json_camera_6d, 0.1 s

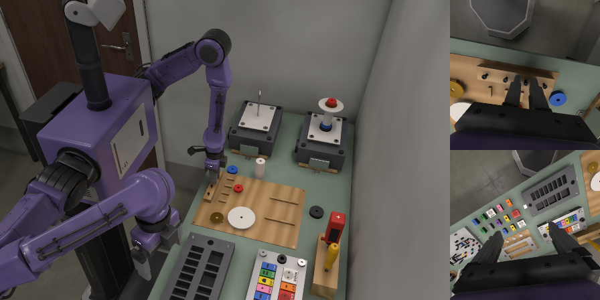R -141 231 820, -1 75 67, 55 -55 62, 94. L -40 109 1464, -1 75 66, 28 -63 72, 21. Base. Camera 1092, 1 -75 -66
{"right": {"position": [-0.141, 0.231, 0.820], "rotation": [-0.833, -0.373, 0.408, 0.553, -0.551, 0.625], "gripper": 0.094}, "left": {"position": [-0.040, 0.109, 1.464], "rotation": [-0.960, -0.196, 0.202, 0.281, -0.634, 0.721], "gripper": 0.021}, "base": [0.000, 0.000, 0.000]}

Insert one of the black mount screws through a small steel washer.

{"right": {"position": [-0.140, 0.231, 0.820], "rotation": [-0.833, -0.374, 0.407, 0.553, -0.551, 0.625], "gripper": 0.094}, "left": {"position": [-0.039, 0.109, 1.464], "rotation": [-0.960, -0.196, 0.202, 0.281, -0.634, 0.721], "gripper": 0.000}, "base": [0.000, 0.000, 0.000]}
